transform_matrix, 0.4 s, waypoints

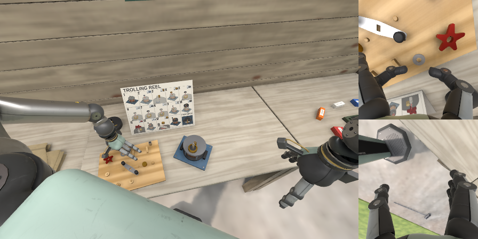R 349 -234 1183, 0 0 -100, 97 -26 -1, 126, tips 0 -75 145, 23 74 147, 0 74 147, -23 74 147. L 349 452 887, 1 -1 -100, -4 100 -1, 41, tips 0 30 128, 23 -103 129, 0 -29 130, -23 -103 129. Base. Head 20 51. Camera 125 27 1610, 59 22 -78, 34 -94 0
right matrix: 0.262 0.965 -0.005 0.349 0.965 -0.262 0.005 -0.234 0.003 -0.006 -1.000 1.183; gripper: 0.126; thumb: 0.000 -0.075 0.145; index: 0.023 0.074 0.147; middle: 0.000 0.074 0.147; ring: -0.023 0.074 0.147
left matrix: -0.999 -0.042 0.009 0.349 -0.042 0.999 -0.011 0.452 -0.008 -0.011 -1.000 0.887; gripper: 0.041; thumb: 0.000 0.030 0.128; index: 0.023 -0.103 0.129; middle: 0.000 -0.029 0.130; ring: -0.023 -0.103 0.129
base: 0.000 0.000 0.000
head: 0.350 0.890

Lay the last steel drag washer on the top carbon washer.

right matrix: 0.262 0.965 -0.005 0.350 0.965 -0.262 0.006 -0.234 0.005 -0.006 -1.000 1.183
left matrix: -0.999 -0.042 -0.007 0.347 -0.042 0.999 -0.007 0.451 0.008 -0.007 -1.000 0.852
head: 0.348 0.890
